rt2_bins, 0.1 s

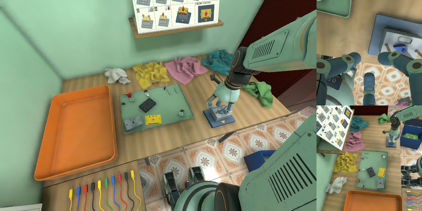R 318 -131 141, -2 1 -100, -23 -97 0, 30, tips 0 -23 147, 20 11 147, -20 11 147. Base. Camera 47 197 633, 55 -10 -83, -18 -98 0

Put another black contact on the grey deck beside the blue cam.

0 134 135 123 129 129 167 202 128 128 128 128 128 128 128 128 128 128 128 128
